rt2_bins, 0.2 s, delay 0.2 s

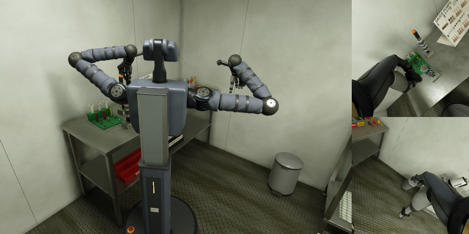R 331 -430 1179, 0 0 -100, 87 -50 0, 96, tips 15 -12 123, 21 106 124, 4 106 125, -13 107 122, -28 104 102. L 340 268 1207, 0 0 -100, -69 -72 0, 20, tips 14 -29 124, 24 -64 125, 7 -65 125, -10 -43 56, -22 -42 51. Base. Camera -953 -187 1613, 88 9 -46, 11 -99 2

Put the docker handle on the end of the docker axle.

0 128 128 128 128 128 128 0 128 128 128 128 128 128 128 128 128 128 128 128 128 128 128 140 146 108 129 128 142 242 129 127 127 128 129 128 128 129 127 128 128 128 128 128 128 128 128 128
